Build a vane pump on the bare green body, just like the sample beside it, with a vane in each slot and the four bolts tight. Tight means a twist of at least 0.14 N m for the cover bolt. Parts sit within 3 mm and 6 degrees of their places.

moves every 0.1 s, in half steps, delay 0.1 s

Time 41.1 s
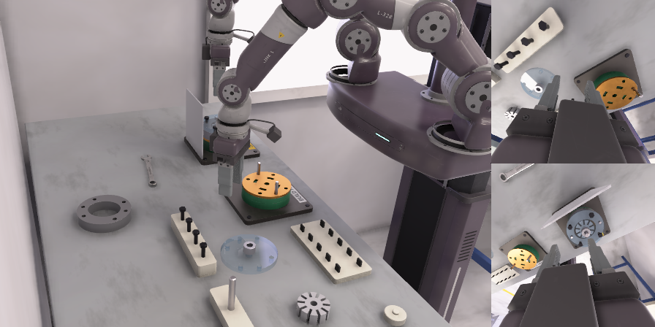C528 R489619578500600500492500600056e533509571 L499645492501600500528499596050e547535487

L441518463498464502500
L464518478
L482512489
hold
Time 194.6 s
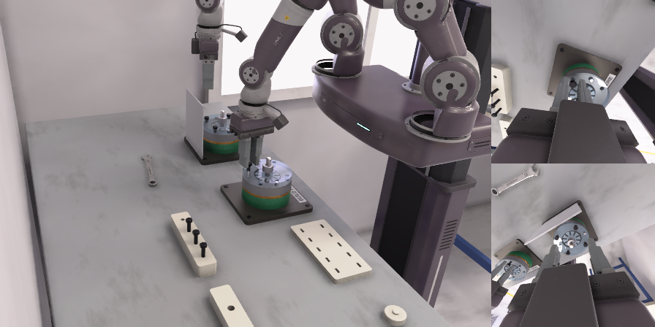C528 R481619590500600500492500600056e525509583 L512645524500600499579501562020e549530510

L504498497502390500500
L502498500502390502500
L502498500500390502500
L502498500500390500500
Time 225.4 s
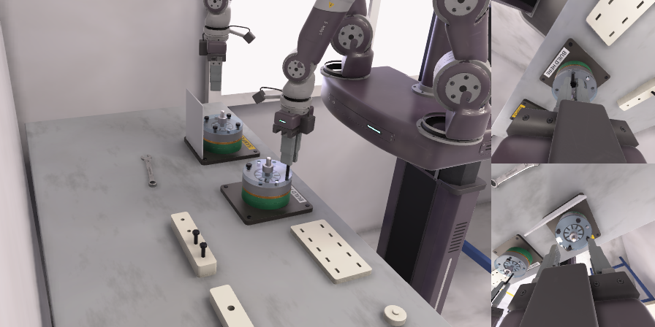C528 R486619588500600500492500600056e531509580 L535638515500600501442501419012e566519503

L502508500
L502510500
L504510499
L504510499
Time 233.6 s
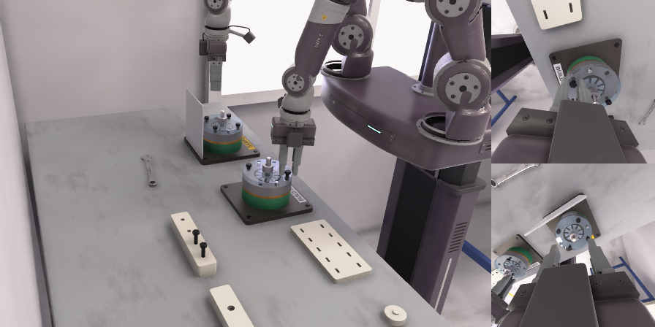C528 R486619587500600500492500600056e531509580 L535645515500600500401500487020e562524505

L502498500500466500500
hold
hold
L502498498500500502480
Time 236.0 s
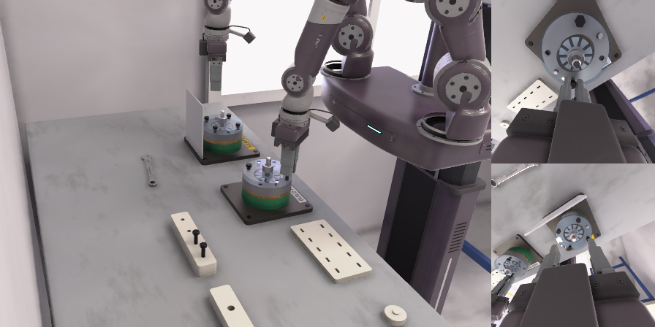C528 R486619587500600500492500600056e531509580 L535645515500600501552499586012e562524505

L504500499498602502500
L504500499498602502500
L504500499500602500500
L504500499498602500500
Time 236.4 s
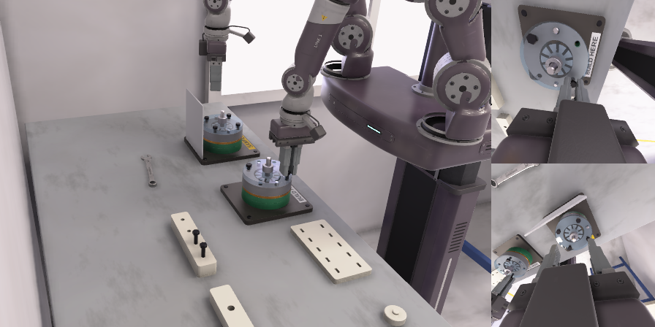C528 R486619587500600500492500600056e531509580 L535645515500600501597500525012e562524505

L504500499498602502500
L504500499500600500500
L504500499500602500500
L504500499500602502500
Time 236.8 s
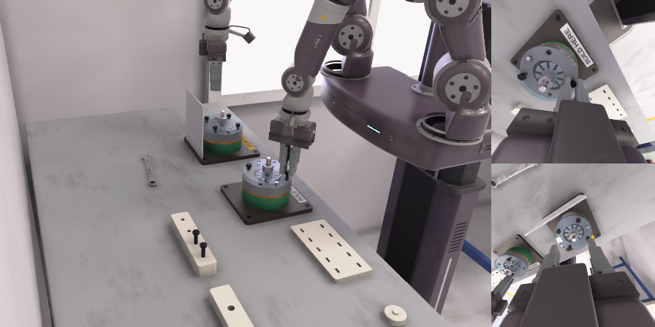C528 R486619587500600500492500600056e531509580 L535645515500600501587500451012e562524505

L504500499498604502500
L504500499498602500500
Re498500500 L504500499500592500500e506504499
L504500499500578500500
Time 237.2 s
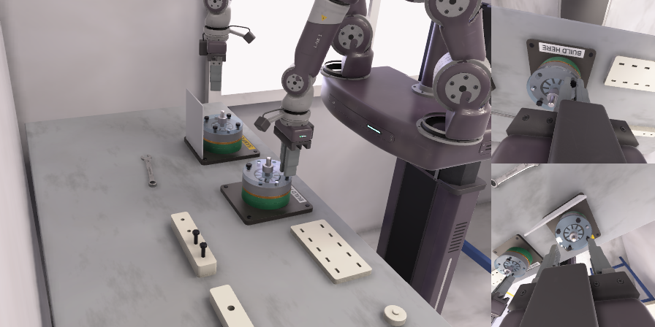C528 R486619587500600500492500600056e531509580 L535645515500600500530500404012e562524505

L504500499500558500500
L504500499500540500510
L504500499500522500508
hold
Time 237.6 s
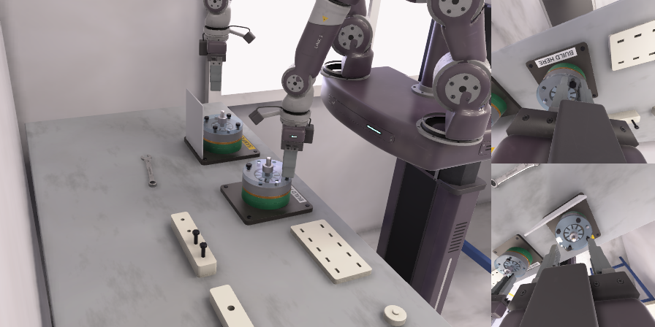C528 R486619587500600500492500600056e531509580 L535645515500600500491500400022e562524505

L500498500500486500500
L500498498500466500500
L502498498500440500500
L502498500500416500500
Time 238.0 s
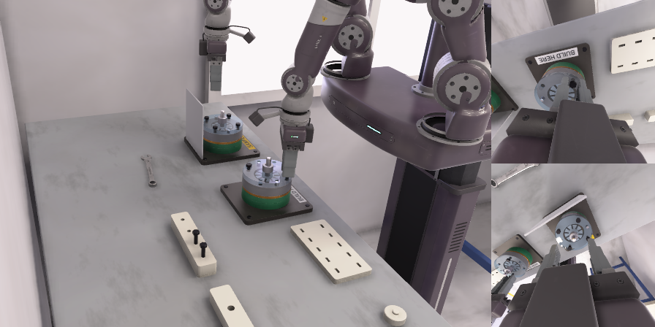C528 R486619587500600500492500600056e531509580 L535645515500600500507500400020e562525505

L502498500502402502500
L502498500502396500500
L504498499500390500500
L502500500500390500500
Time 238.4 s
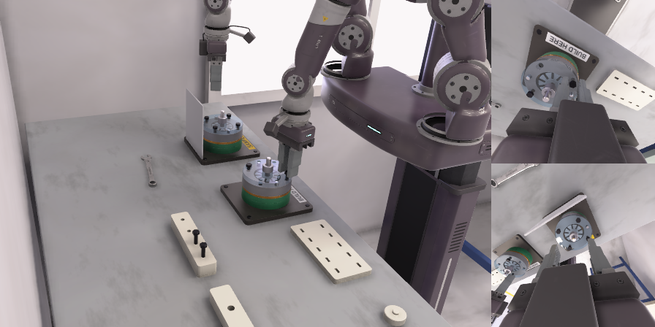C528 R486619587500600500492500600056e531509580 L535645515500600501573501432020e562524504

L502500500502390500500
L502498498502390500500
L504498497502390500500
L504498499502392500500
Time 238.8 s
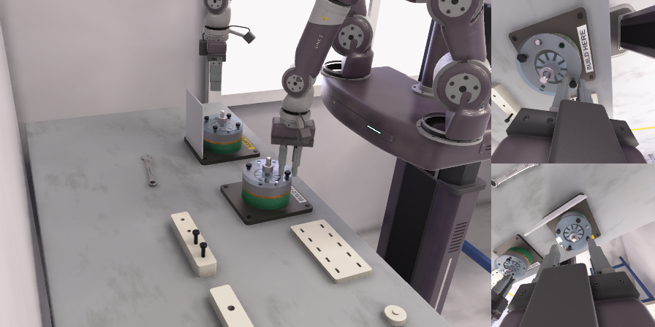C528 R486619588500600500492500600056e531509580 L535645515499600501600501508020e562524505

L502498500502392498500
L502498500502390498500
L502500500500390500500
L504500499500390500500
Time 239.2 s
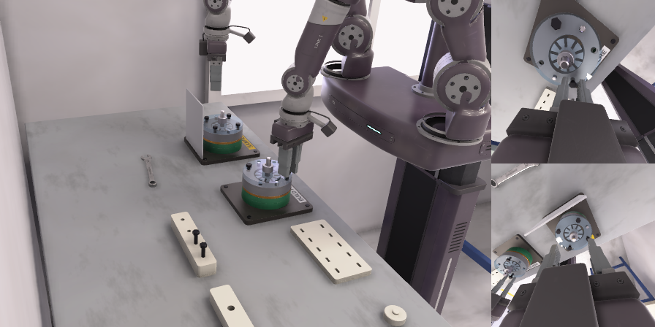C528 R486619588500600500492500600056e531509580 L535645515500600501562500578020e562524505

L504498499502390500500
L502498498502392500500
L502498498502390500500
L502498500502388500500
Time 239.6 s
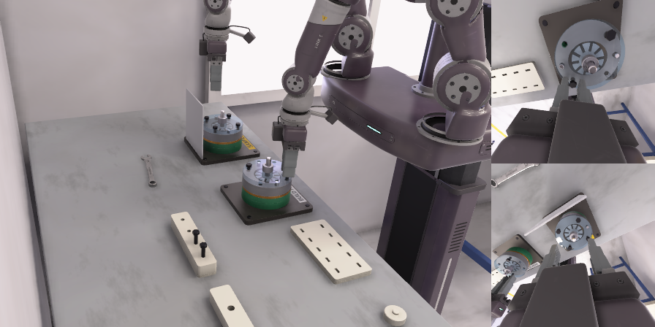C528 R486619587500600500492500600056e531509580 L535645515500600500485500599020e562524505

L502498500502390500500
L504500499502390500500
L504500499502390500500
L502498500502390500500
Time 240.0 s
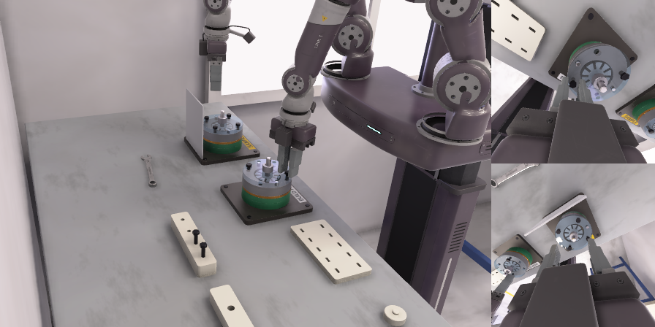C528 R486619588500600500492500600056e531509580 L535645515500600501417499556020e562524505

L502498500500392500500
L504498499500396500500
L504498499502414500500
L502498498502438500500
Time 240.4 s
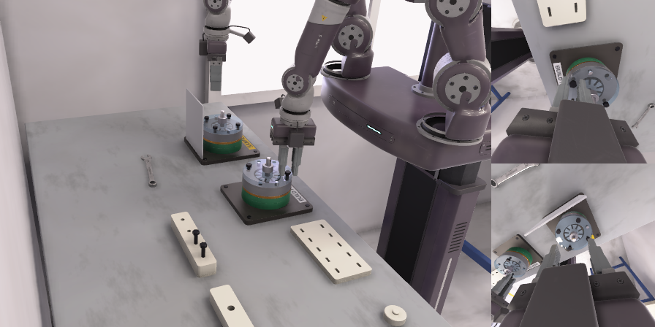C528 R486619587500600500492500600056e531509580 L535645515500600500402500481020e562524505

L502500498500466500500
hold
hold
L502498500500500500500
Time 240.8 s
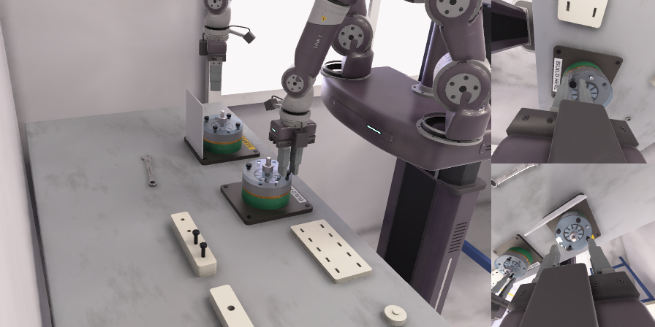C528 R486619587500600500492500600056e531509580 L535645515500600500408500460020e562524505

hold
L502498500500500500480
hold
hold
hold
